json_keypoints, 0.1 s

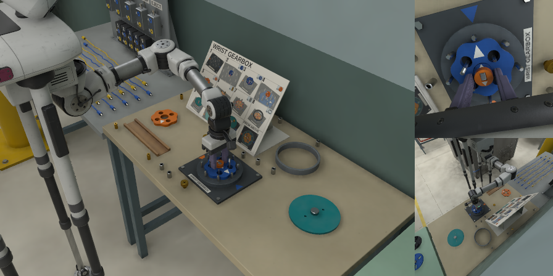R 554 -385 52, 0 0 -100, -100 -1 0, 38. Base. Camera -139 -1209 998, 49 62 -62, 78 -63 -2
{"arm": {"points": [554.6, -385.1, 171.9, 583.6, -384.9, 51.9, 525.2, -385.3, 52.0]}, "base": [0.0, 0.0, 0.000]}

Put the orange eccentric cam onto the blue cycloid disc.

{"arm": {"points": [554.6, -385.2, 173.4, 587.1, -384.9, 53.4, 521.7, -385.3, 53.5]}, "base": [-0.1, -0.1, 0.000]}
